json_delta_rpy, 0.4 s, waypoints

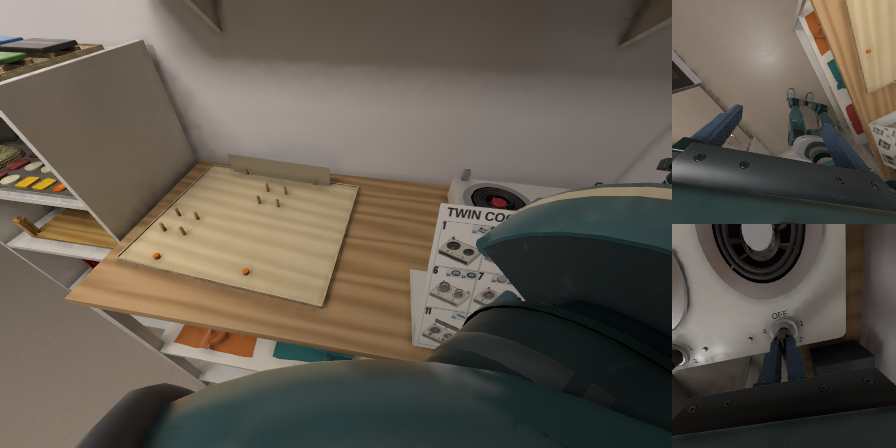R 47 -794 138, 0 0 -100, -71 -71 0, 9. L 328 296 493, 0 0 -100, 0 -100 0, 110. Base. Head -34 46. Camera 96 -45 565, 58 -39 -72, -56 -83 0

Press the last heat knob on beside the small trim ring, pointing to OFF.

{"right": {"position": {"x": 0.2, "y": 0.4, "z": -5.0}, "grip": 0.00}, "left": {"position": {"x": 0.1, "y": 0.0, "z": 0.0}}}
